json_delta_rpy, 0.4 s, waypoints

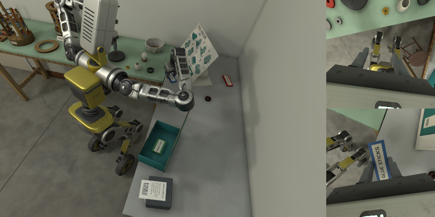R 359 -277 155, 13 23 -97, 87 -50 0, 38. L 240 120 240, 0 0 -100, 0 -100 0, 63. Base. Camera -388 -707 907, 52 32 -79, 60 -80 7

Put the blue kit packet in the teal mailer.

{"right": {"position": {"x": -0.2, "y": -0.1, "z": 0.2}, "rotation": {"roll": 0.0, "pitch": 0.0, "yaw": -0.1}, "grip": 0.31}, "left": {"position": {"x": -0.2, "y": 0.0, "z": 0.1}}, "base": {"forward": -9.0, "left": 0.0, "turn_left": -0.9}}
